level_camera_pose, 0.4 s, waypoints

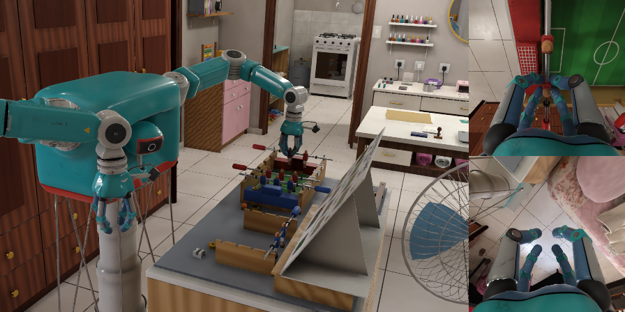R -237 494 931, 0 100 -1, -38 -1 -92, 27, tips 0 -20 123, 21 0 123, 0 20 123, -21 0 123. L 229 573 1696, -3 100 1, 40 2 -92, 15, tips 0 15 122, 14 0 123, 0 -14 123, -13 0 123. Base. Camera 675, 1 33 94, 100 -4 0
R441623483500600499462499408027t500500500i500500500m500500500r500500500 L557643674497600501540502408015t500500500i500500500m500500500r500500500 B500500500

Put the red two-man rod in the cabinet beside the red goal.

Rm500501500 L557647674497600500540502408000t500491495i486502493m502512494r513502493
